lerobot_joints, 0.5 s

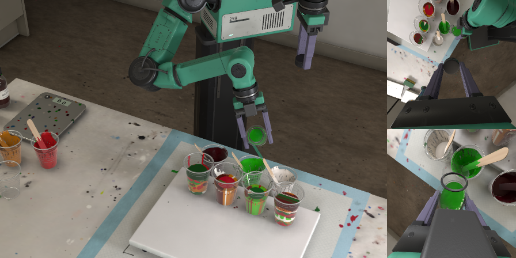R joints 21 41 -41 135 38 -96 79, 423 -110 101, 31 18 -94, -28 -92 -26, 56. L joints 134 -8 -110 49 139 -101 135, 479 -40 396, 0 0 -100, -99 16 0, 39. Torso joints 704. Camera 1638 -747 1264, -72 26 -64, 33 94 2
{"right_j1.pos": 21.2, "right_j2.pos": 41.3, "right_j3.pos": -41.3, "right_j4.pos": 135.1, "right_j5.pos": 38.4, "right_j6.pos": -96.0, "right_j7.pos": 78.7, "right_grip.pos": 70, "left_j1.pos": 133.9, "left_j2.pos": -7.5, "left_j3.pos": -109.9, "left_j4.pos": 49.3, "left_j5.pos": 138.8, "left_j6.pos": -101.4, "left_j7.pos": 134.9, "left_grip.pos": 49, "t1.pos": 704.2}

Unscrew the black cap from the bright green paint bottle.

{"right_j1.pos": 23.0, "right_j2.pos": 39.2, "right_j3.pos": -36.2, "right_j4.pos": 130.3, "right_j5.pos": 50.1, "right_j6.pos": -98.5, "right_j7.pos": 77.1, "right_grip.pos": 57, "left_j1.pos": 133.9, "left_j2.pos": -7.5, "left_j3.pos": -109.9, "left_j4.pos": 49.2, "left_j5.pos": 138.8, "left_j6.pos": -101.4, "left_j7.pos": 134.8, "left_grip.pos": 37, "t1.pos": 704.3}
